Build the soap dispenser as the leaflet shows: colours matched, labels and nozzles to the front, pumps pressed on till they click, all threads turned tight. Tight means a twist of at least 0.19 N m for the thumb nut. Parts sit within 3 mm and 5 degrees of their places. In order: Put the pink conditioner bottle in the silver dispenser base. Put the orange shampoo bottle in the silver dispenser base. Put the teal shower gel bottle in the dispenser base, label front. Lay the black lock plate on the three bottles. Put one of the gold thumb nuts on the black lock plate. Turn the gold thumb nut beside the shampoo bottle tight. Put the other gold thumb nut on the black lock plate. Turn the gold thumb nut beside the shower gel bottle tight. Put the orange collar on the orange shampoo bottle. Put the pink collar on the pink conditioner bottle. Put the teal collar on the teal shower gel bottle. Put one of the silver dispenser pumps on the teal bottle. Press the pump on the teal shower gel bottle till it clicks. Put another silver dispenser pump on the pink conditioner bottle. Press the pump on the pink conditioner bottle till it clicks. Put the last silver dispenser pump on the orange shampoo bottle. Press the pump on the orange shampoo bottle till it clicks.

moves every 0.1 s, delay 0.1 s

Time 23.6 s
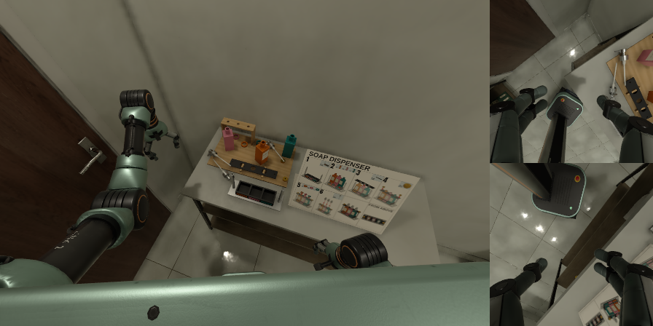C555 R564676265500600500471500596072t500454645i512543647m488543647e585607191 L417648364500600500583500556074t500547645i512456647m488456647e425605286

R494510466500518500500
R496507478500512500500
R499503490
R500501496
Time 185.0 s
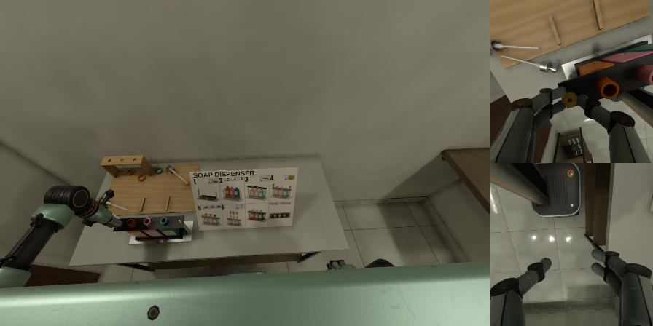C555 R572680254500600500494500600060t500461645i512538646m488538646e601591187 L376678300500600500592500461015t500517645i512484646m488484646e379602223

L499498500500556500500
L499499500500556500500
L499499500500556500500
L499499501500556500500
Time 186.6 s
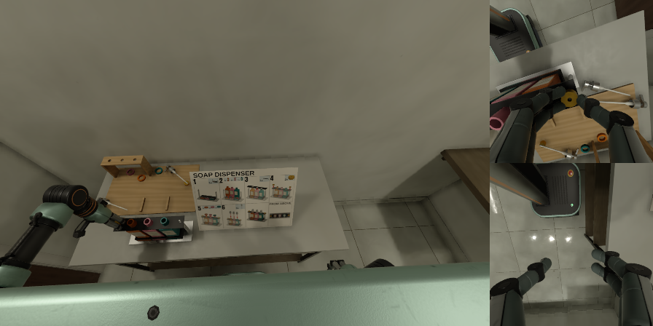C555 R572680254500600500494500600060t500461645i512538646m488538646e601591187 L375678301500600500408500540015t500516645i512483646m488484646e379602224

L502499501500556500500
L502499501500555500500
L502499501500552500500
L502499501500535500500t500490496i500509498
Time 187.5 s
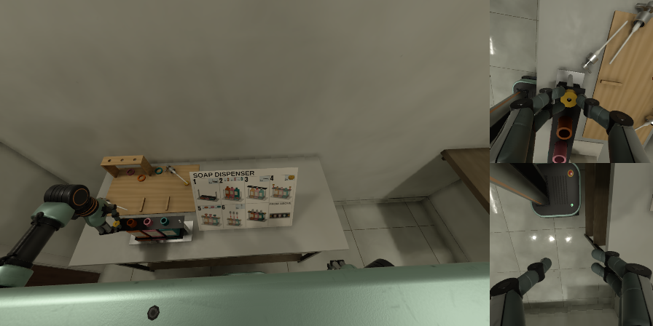C555 R572680254500600500494500600060t500461645i512538646m488538646e601591186 L375678301500600500484500599015t500515645i512483647m488484646e379603224

Lt500501500i500499500m500499500
Lt500502500i500498500m500498500
Lt500503500i500497500m500497500
Lt500504500i500496500m500496500
Lt500506500i500495500m500494500
Lm500496500
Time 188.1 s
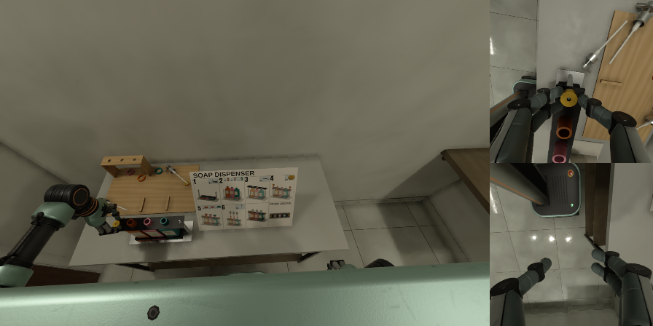C555 R572680254500600500494500600060t500461645i512538646m488538646e601591186 L375678301500600500484500599022t500519645i512479647m488480646e379603224

Li500499499m500498500
hold
L500500499500497500500i500501500
L500499499500478500500
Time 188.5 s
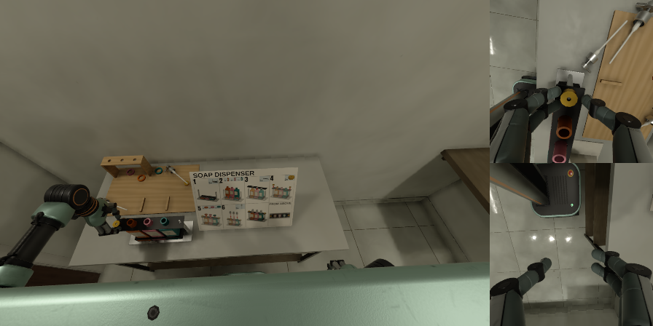C555 R572680254500600500494500600060t500461645i512538646m488538646e601591186 L376678301500600500483500599030t500524645i512477646m488477646e379603224

L499499500500458500500
L499499500500447500500
L499499499500445500500
L499499498500444501500
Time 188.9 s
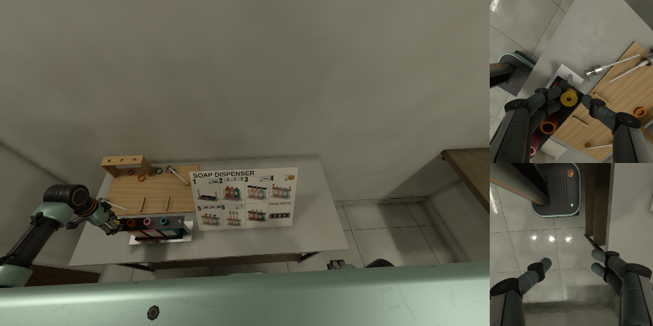C555 R572680254500600500494500600060t500461645i512538646m488538646e601591186 L375678301500600500432500573030t500524645i512477647m488477646e379602224

L500499499500444501500
L500500499500443500500
L500499499500444500500
L500499498500445500500
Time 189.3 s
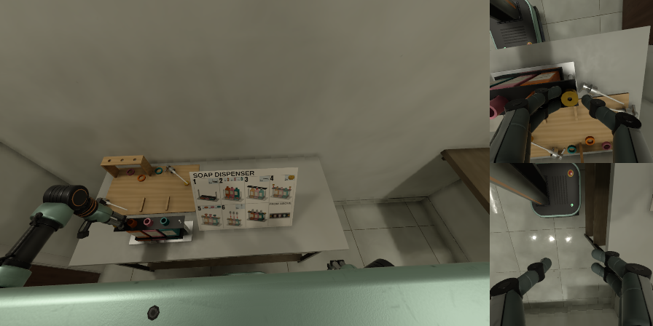C555 R572680254500600500494500600060t500461645i512538646m488538646e601591187 L375678301500600500400500503030t500524645i512477647m488477646e379602224

L501499499500445500500
L501499499500444500500
L501499499500444500500
L501499498500445500500
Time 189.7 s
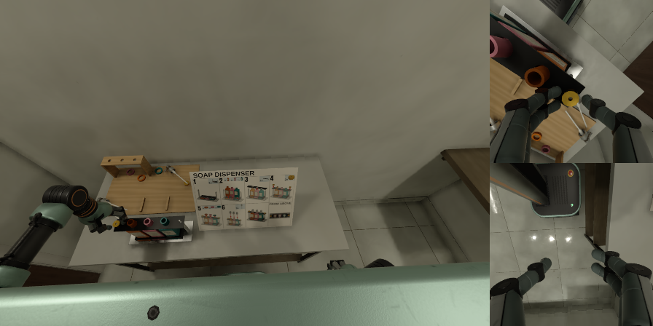C555 R572680254500600500494500600060t500461645i512538646m488538646e601591186 L375678300500600500427500432030t500524645i512477647m488477646e378602223

L502500498500444500500
L502500499500444500500
L502500499500443500500
L501499500500445500500
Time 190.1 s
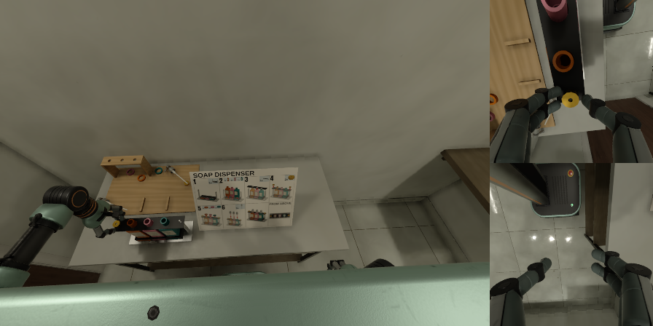C555 R572680254500600500494500600060t500461645i512538646m488538646e601591186 L375678300500600500496500400030t500524645i512477647m488477646e378602223

L501499500500444500500
L501499500500444501500
L502499500500443501500
L502499500500445500500
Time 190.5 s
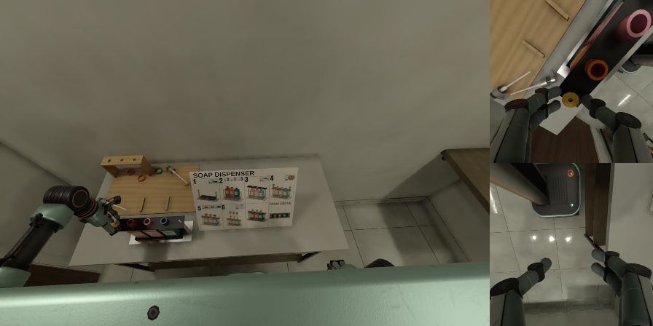C555 R572680254500600500494500600060t500461645i512538646m488538646e601591186 L376678300500600500568500427030t500524645i512477647m488477646e379602223

L501499501501444500500
L501499501500444500500
L501499501500443500500
L501500501500444500500
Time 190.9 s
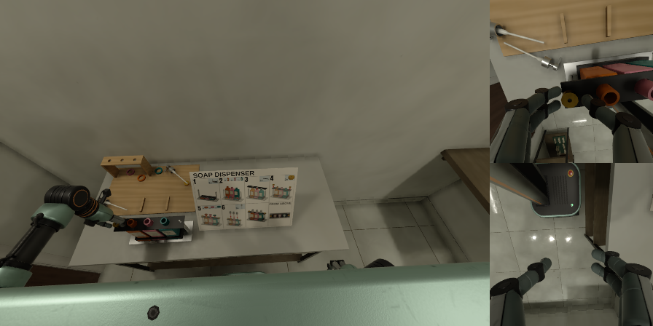C555 R572680254500600500494500600060t500461645i512538646m488538646e601591186 L376678301500600500600500498030t500524645i512477647m488477646e379602223

L500500501500445500500
L500499500500445500500
L500499500500444500500
L500499500500444500500
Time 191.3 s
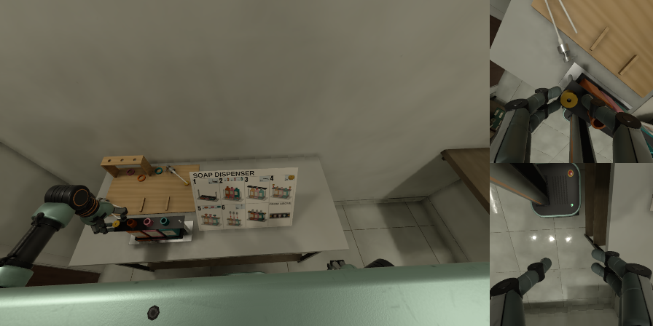C555 R572680254500600500494500600060t500461645i512538646m488538646e601591186 L376678301500600500573500568030t500524645i512477647m488477646e379603224

L499499501500447500500
L499498501500465501500
hold
L501499500500498500500
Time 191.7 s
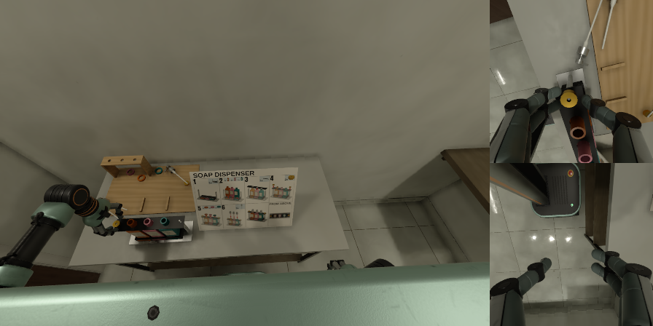C555 R572680254500600500494500600060t500461645i512538646m488538646e601591186 L376678301500600500522500598030t500524645i512477647m488477646e379603224

hold
Lt500493500i500509500m500508500
Lt500489500i500512500m500511500
Lt500489500i500508499m500511500
Lt500501499i500501498m500499499
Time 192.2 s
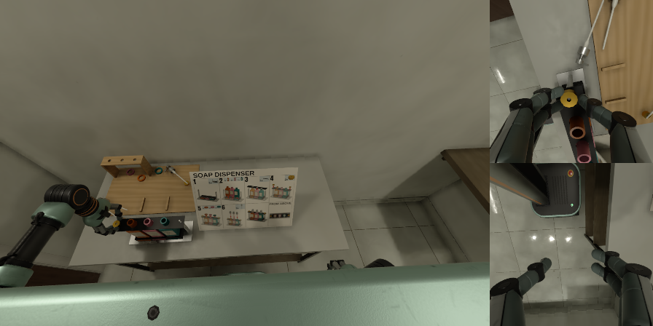C555 R572680254500600500494500600060t500461645i512538646m488538646e601591187 L376678301500600500522500598018t500517645i512482648m488482647e379603224

Lt500497497i500504497m500502498
Lt500492495i500508496m500506496
hold
Lt500490497i500511497m500509497
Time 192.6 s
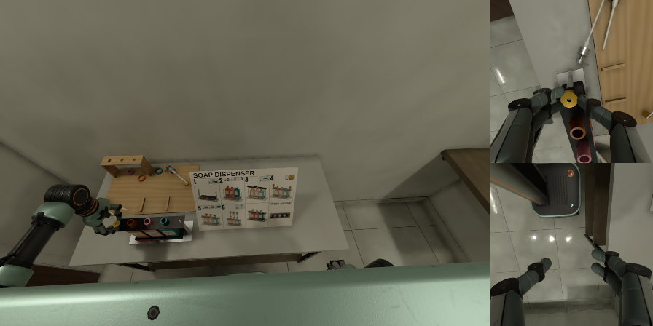C555 R572680254500600500494500600060t500461645i512538646m488538646e601591187 L376678301500600500522500598017t500516644i512482646m488482646e379603224

Lt500491497
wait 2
L501498500500521500500
L501498500500543500500
L502499500500555500500
L502499500500557500500
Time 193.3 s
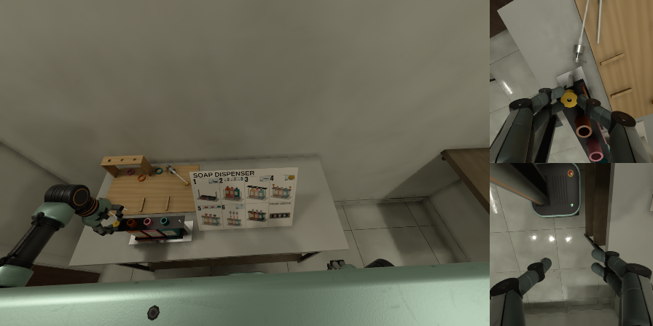C555 R572680254500600500494500600060t500461645i512538646m488538646e601591187 L376678301500600500547500588017t500517644i512482647m488483646e379603224

L501498499500555500500
L501498499501556500500
L501499499500556500500
L500498499500556500500t500494498i500507498m500504499
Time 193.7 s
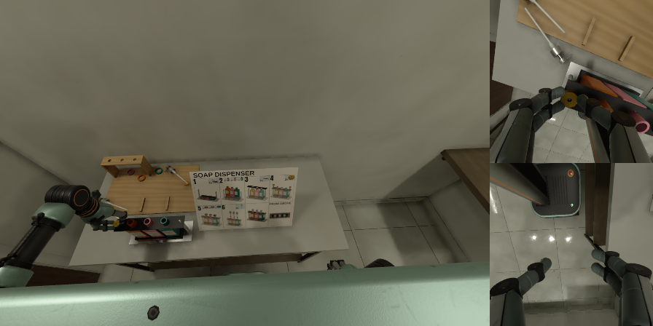C555 R572680254500600500494500600060t500461645i512538646m488538646e601591187 L376678301500600500596500528017t500517644i512483647m488483646e379602223

L500498500500555500500t500493497i500508497m500505498
L500499500500556500500t500491497i500509497m500506498
L500499499500556500500t500490496m500507498
L500499499500556500500
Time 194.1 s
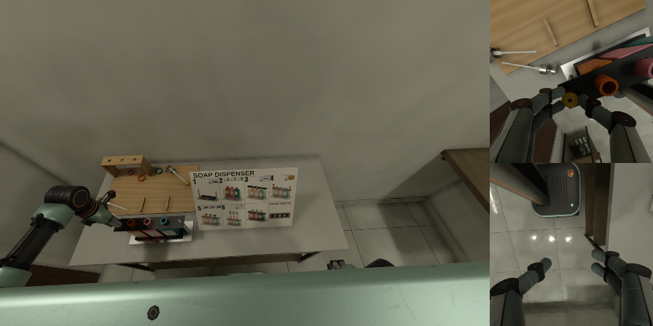C555 R572680254500600500494500600060t500461645i512538646m488538646e601591187 L376678300500600500588500452017t500517645i512483646m488483646e379602223

L499499500500555500500t500489496i500510497m500507498
L499499500500556500500t500492497i500507498m500504499
L499498500500555500500t500491497i500507498m500504499
L499499500500555500500t500489496i500508497m500505498
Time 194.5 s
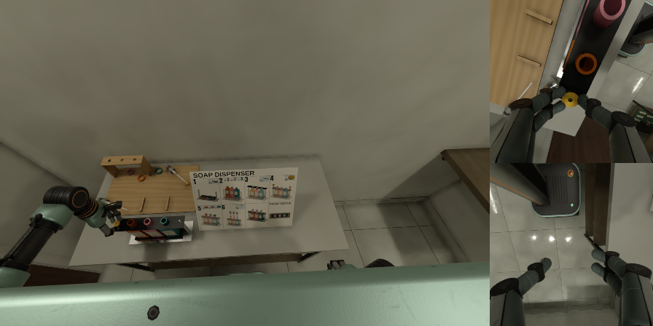C555 R572680254500600500494500600060t500461645i512538646m488538646e601591187 L376678300500600500527500404016t500518645i512484646m488484646e378601223

L499499500500556500500t500488496i500509497m500507498
L499499501500557500500
L499499501500555500500t500488495i500510497
L499499501500556501500
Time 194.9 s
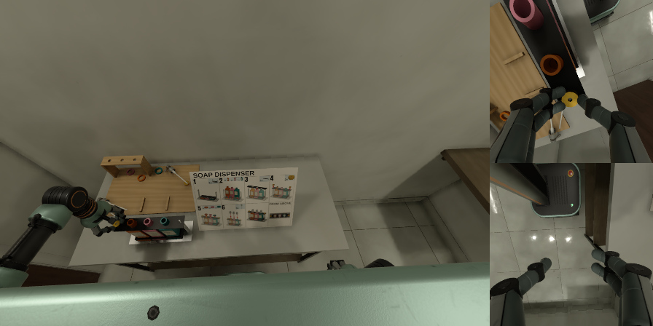C555 R572680254500600500494500600060t500461645i512538646m488538646e601591187 L375678300500600500452500412016t500517645i512483647m488484646e378601223

L499499502500555501500
L500499502500556500500
L500499502500557500500
L500498502500556500500
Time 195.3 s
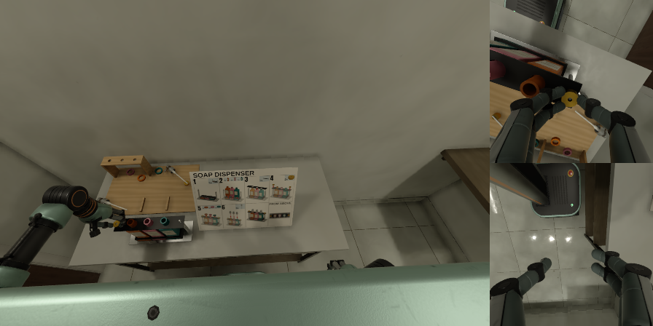C555 R572680254500600500494500600060t500461645i512538646m488538646e601591187 L375678301500600500404500472016t500517645i512483647m488484646e378602223

L501498502500556500500
L501499502500555500500
L501499502500555501500
L501498502501556501500
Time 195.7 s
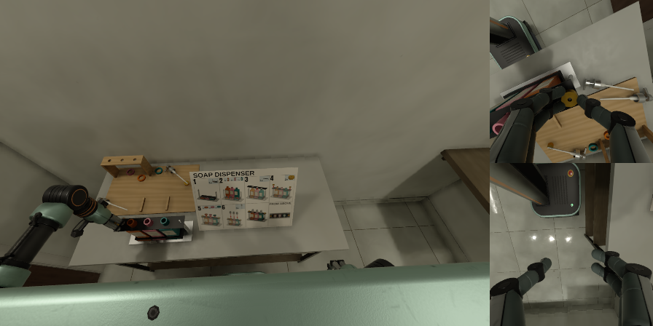C555 R572680254500600500494500600060t500461645i512538646m488538646e601591187 L375678301501600500413501549016t500517644i512483647m488484646e379602224

L502498502501556500500
L502498502500553500500
L501499501500534500500
L501498501
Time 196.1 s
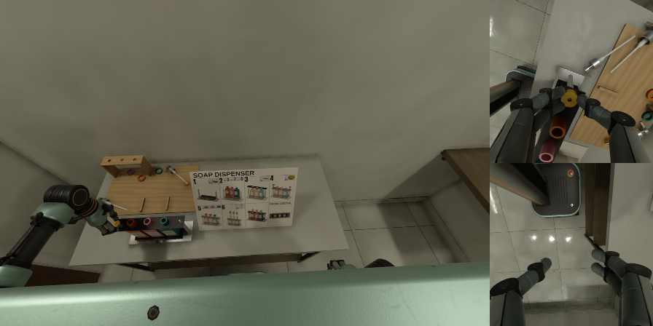C555 R572680254500600500494500600060t500461645i512538646m488538646e601591187 L375678301500600500471500596016t500516644i512483647m488484646e379602224

Li500511496m500509497
L501498501500500500500
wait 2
Lt500492497i500508497m500507497
Lt500497499i500503499m500502499
Lt500501500i500499500m500499500
Lt500502500i500498500m500498500
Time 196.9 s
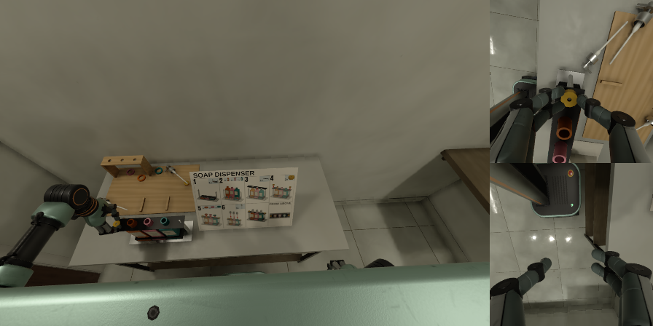C555 R572680254500600500494500600060t500461645i512538646m488538646e601591187 L375678301500600500483500599017t500517645i512482647m488483646e379603224

Lt500504500i500497500m500497500
Lt500505500i500497500m500496500
Lt500503500
Li500498499
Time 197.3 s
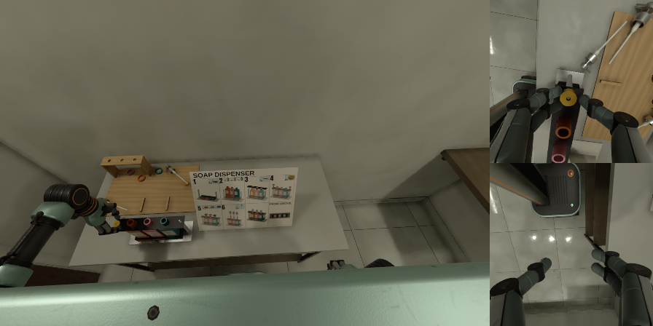C555 R572680254500600500494500600060t500461645i512538646m488538646e601591186 L375678302500600500483500599025t500521645i512478647m488479647e379602224

L500500499500497500500
L500500499500479500500t500501501
L500500499500458500500t500502501
L500499499500447500500
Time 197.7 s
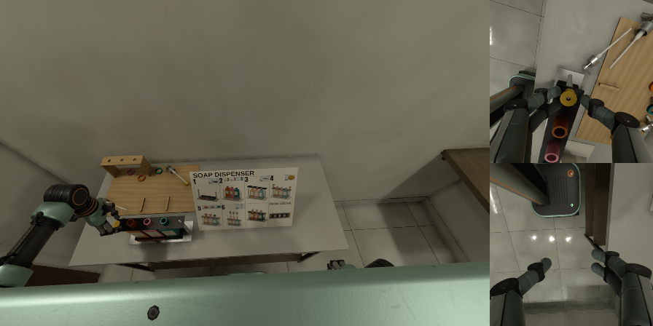C555 R572680254500600500494500600060t500461645i512538646m488538646e601591186 L375678302500600500465500594028t500522645i512476647m488478647e379602224

L499499499500445500500i500501500
L500499499500446500500t500501500
L500499498500445500500
L500499498500444500500
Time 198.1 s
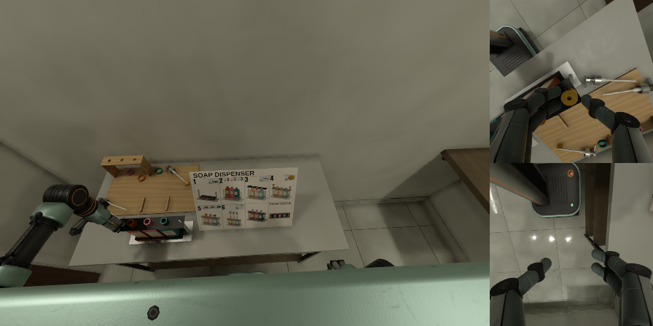C555 R572680254500600500494500600060t500461645i512538646m488538646e601591186 L375678301500600500410500543029t500523645i512477646m488478647e379602224

L500499499500444500500
L501500499500444500500
L501500499500446500500
L501499499500445500500
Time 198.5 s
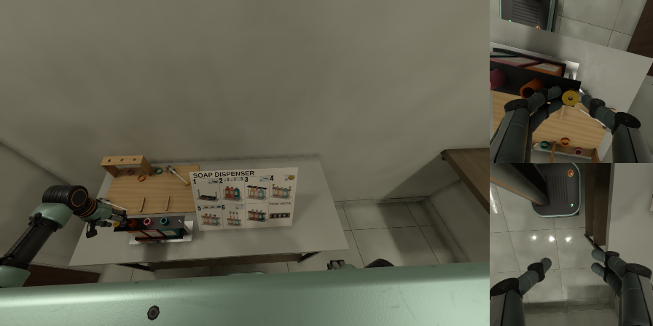C555 R572680254500600500494500600060t500461645i512538646m488538646e601591186 L375678301500600500406500467029t500524645i512477646m488478647e378602223

L501499499500445500500
L501499499500444500500
L501499499500444500500
L502499499500445500500
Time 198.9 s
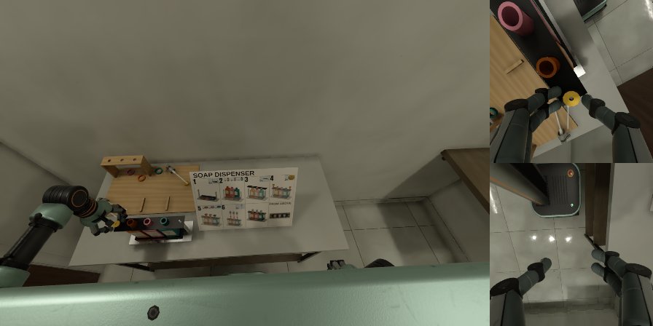C555 R572680254500600500494500600060t500461645i512538646m488538646e601591186 L375678301500600500457500410029t500524645i512477646m488478647e378602223

L502500499500446500500
L502500499500445500500
L501499500500445500500
L501499500500445500500
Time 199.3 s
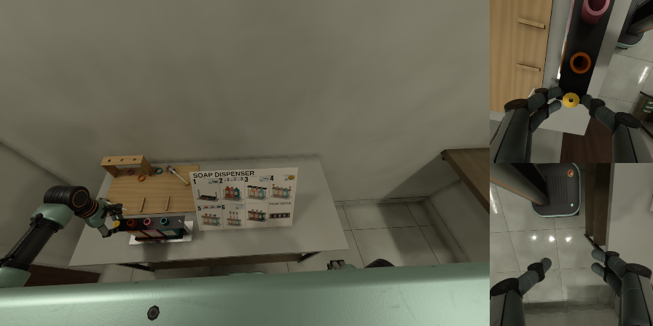C555 R572680254500600500494500600060t500461645i512538646m488538646e601591186 L376678300500600500532500405029t500524645i512477646m488478647e379602223

L501499501500445500500
L501499501500445500500
L501499501500445500500
L501499500500445500500
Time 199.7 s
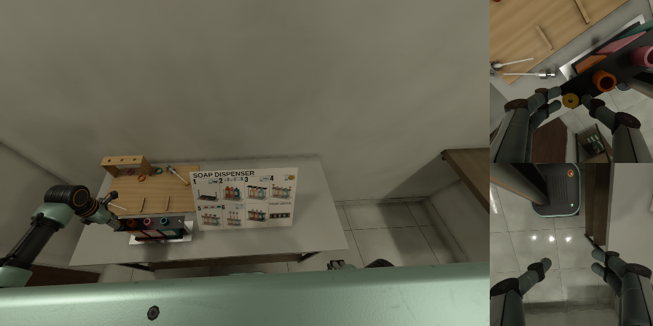C555 R572680254500600500494500600060t500461645i512538646m488538646e601591186 L376678301500600500589500454029t500524645i512477646m488478647e379602223

L500499500500444500500
L500499501500445500500
L500499501500446500500
L500499501500445501500
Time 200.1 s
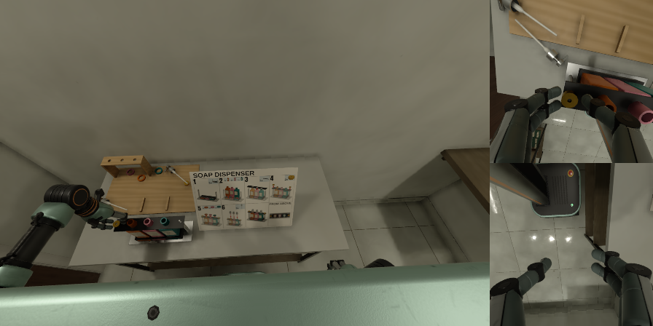C555 R572680254500600500494500600060t500461645i512538646m488538646e601591186 L376678301500600500595500530029t500524645i512477646m488478647e379602224

L500499500500448501500
L501499500500466500500
L501499500500486500500
hold
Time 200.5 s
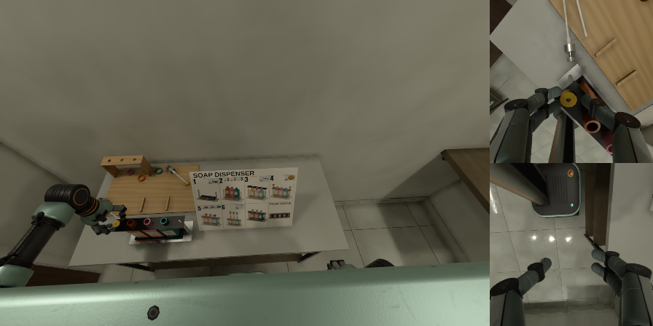C555 R572680254500600500494500600060t500461645i512538646m488538646e601591186 L376678301500600500563500578029t500524645i512477646m488478647e379603224

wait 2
Lt500492500i500508500m500509500
Lt500496500i500501500m500502500
Lt500490497i500507498m500508498
Lt500485493i500512495m500513494
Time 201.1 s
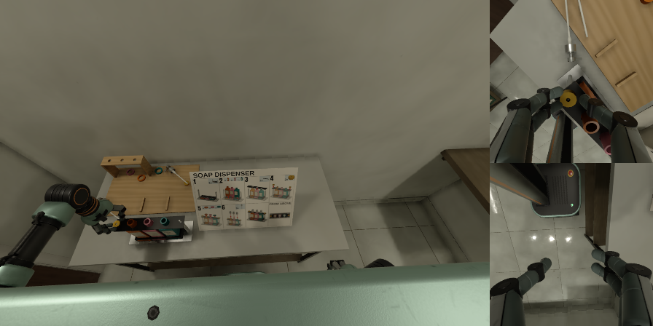C555 R572680254500600500494500600060t500461645i512538646m488538646e601591187 L376678301500600500562500578022t500519646i512480647m488480647e379603224

Lt500479489i500518493m500519492
Lt500482491
Lt500481491i500517494m500519493
hold
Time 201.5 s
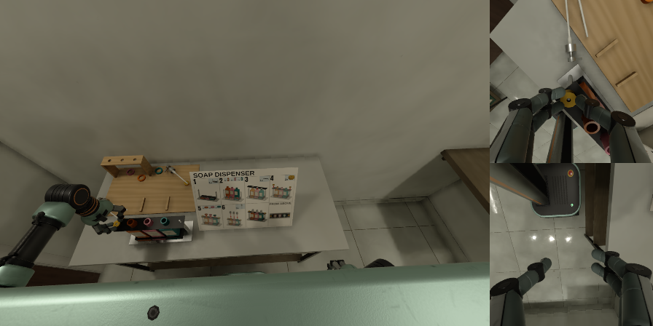C555 R572680254500600500494500600060t500461645i512538646m488538646e601591187 L376678301500600500562500578014t500514643i512483645m488482646e380603224

hold
Lm500520492
hold
L501499500500511500500
L501499500500530500500
L502499499500544500500
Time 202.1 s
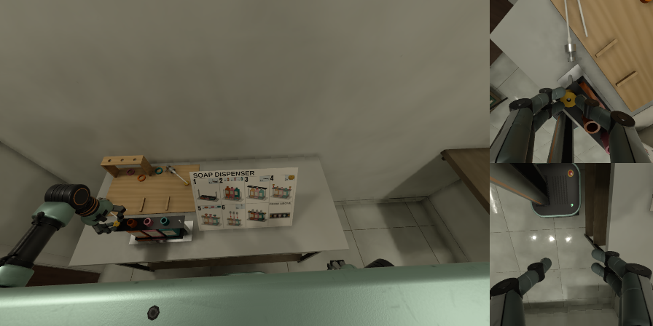C555 R572680254500600500494500600060t500461645i512538646m488538646e601591187 L376678301500600500566500575013t500514643i512484646m488483646e379603224

L502499499500549500500
L501499499500551500500
L501499499500551500500
L501499499500552500500
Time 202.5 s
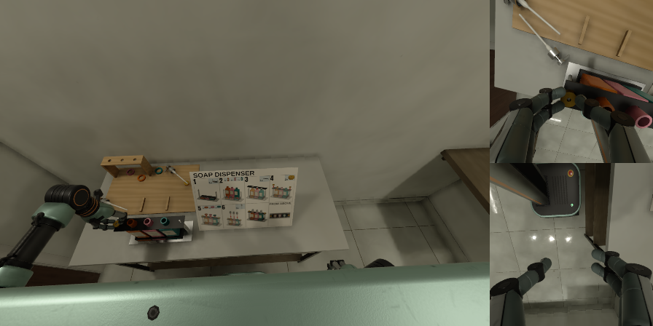C555 R572680254500600500494500600060t500461645i512538646m488538646e601591187 L376678301500600500598500520013t500514643i512484646m488483646e379602224

L501499499500552500500
L500499499500550500500
L500499499500550500500
L500500499500550500500
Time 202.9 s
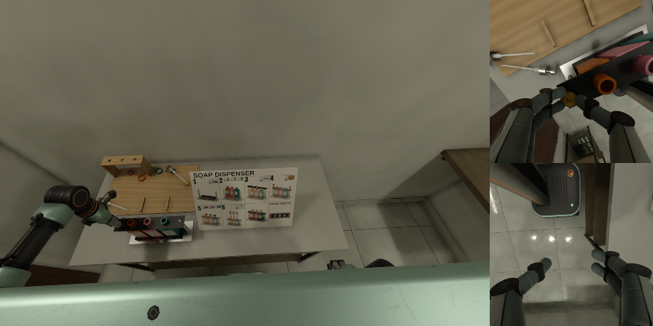C555 R572680254500600500494500600060t500461645i512538646m488538646e601591187 L376678300500600500586500450013t500514643i512484646m488483646e379602223

L500500499500551500500
L500500499501545500500
L500500500501534500500
L500500500500527501500
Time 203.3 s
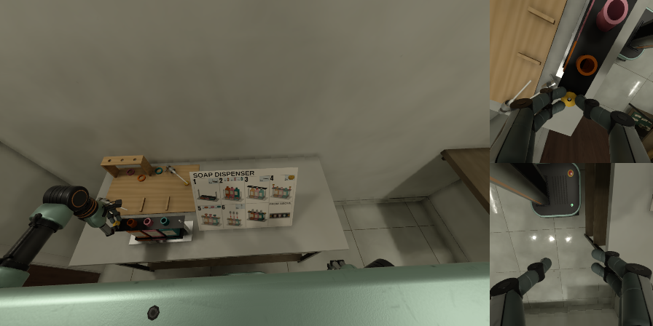C555 R572680254500600500494500600060t500461645i512538646m488538646e601591187 L376678300500600500536500407013t500514643i512485645m488484646e378601223

L500500500500523501500
L500500500500522500500
L500500500500522500500
L500500500500522500500
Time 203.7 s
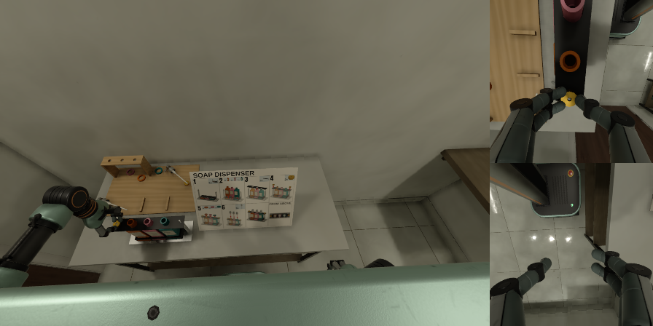C555 R572680254500600500494500600060t500461645i512538646m488538646e601591187 L375678300500600500501500400012t500514643i512485645m488484646e378601223

L500500500501522500500
L500500500501523500500t500485493i500514494m500516493
L500502499500522500500t500486493i500514494m500516493
L499502499500522500500
